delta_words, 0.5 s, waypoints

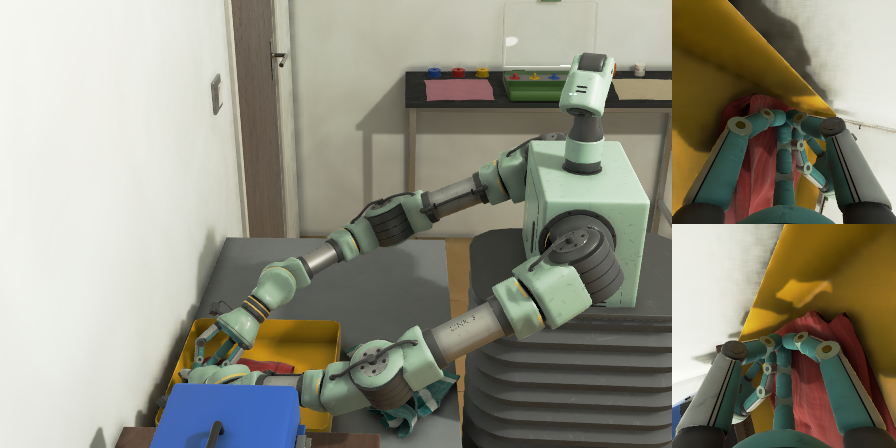R -300 1061 1463, -65 54 -54, 64 77 0, 3, tips 0 -11 147, 8 2 146, -9 5 146. L -310 1061 1398, -45 54 71, -60 -78 20, 3, tips 0 10 147, 7 -2 145, -9 -5 147. Base. Camera 1891, -1 45 89, 100 2 0

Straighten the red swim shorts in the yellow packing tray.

R right 1 up 17 tipaway 0 open 55t500476500i532528499m480512500 L right 1 up 16 near 1 tipaway 0 open 55t500523500i533472500m480488500 B500500500
